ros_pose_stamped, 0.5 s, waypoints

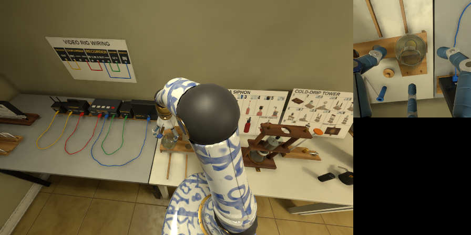R 397 243 1000, 1 0 -100, 63 78 0, 99, tips 0 -57 146, 49 28 147, -50 29 147. Base. Camera 17 159 1601, 63 6 -77, 10 -100 0
pose: {position: {x: 0.3972, y: 0.2433, z: 0.9998}, orientation: {x: 0.331, y: 0.943, z: 0.000, w: 0.003}}
gripper: {position: 0.0986}
thumb: {thumb_x: 0.0000, thumb_y: -0.0575, thumb_z: 0.1463}
index: {index_x: 0.0493, index_y: 0.0284, index_z: 0.1466}
middle: {middle_x: -0.0497, middle_y: 0.0289, middle_z: 0.1470}
base: {forward: 0.0000, left: 0.0000, turn_left: 0.000}

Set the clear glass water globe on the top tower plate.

pose: {position: {x: 0.3973, y: 0.2402, z: 0.9852}, orientation: {x: 0.336, y: 0.942, z: 0.003, w: 0.001}}
gripper: {position: 0.0857}
thumb: {thumb_x: 0.0000, thumb_y: -0.0475, thumb_z: 0.1463}
index: {index_x: 0.0418, index_y: 0.0239, index_z: 0.1466}
middle: {middle_x: -0.0432, middle_y: 0.0254, middle_z: 0.1470}
base: {forward: 0.0000, left: 0.0001, turn_left: 0.000}
